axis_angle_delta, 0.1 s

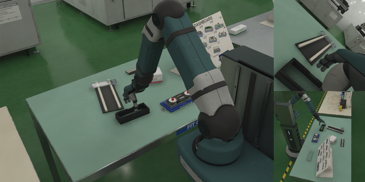R 51 -547 67, 0 0 -100, -4 -100 0, 68, tips 15 5 124, 24 89 126, 7 89 125. Base. Camera 541 428 871, -39 -73 -56, -86 51 -7

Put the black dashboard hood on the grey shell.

position: 0.1 0.1 -0.8; rotation: -0.38 -0.74 0.55 0.2; gripper: 6.8; thumb: 0.0 0.0 0.0; index: 0.0 -0.1 0.0; middle: 0.0 0.0 0.0
base: 0.0 0.0 0.0
